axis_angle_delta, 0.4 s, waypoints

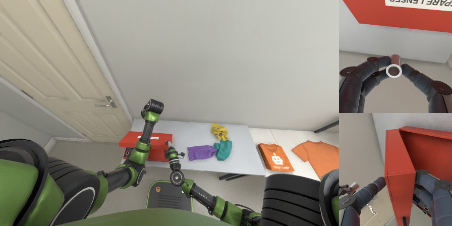R 384 48 166, 69 35 -63, -67 -1 -74, 28, tips 0 -23 146, 12 22 147, -12 22 146. L 543 165 242, 25 -10 -96, 1 100 -10, 13, tips 0 16 145, 12 -15 146, -12 -14 147. Base. Camera 106 6 941, 59 5 -81, 8 -100 0

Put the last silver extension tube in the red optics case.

right position: 0.6 0.0 0.5; rotation: -0.09 1.00 0.01 2.7; gripper: 2.7; thumb: 0.0 0.1 0.0; index: 0.0 0.0 0.0; middle: 0.0 -0.2 0.0
left position: -2.1 4.1 4.4; rotation: -0.31 -0.95 0.02 8.0; gripper: 0.0; thumb: 0.0 -1.4 -0.5; index: 0.0 1.1 -0.4; middle: 0.0 1.2 -0.5
base: 0.0 0.0 0.0
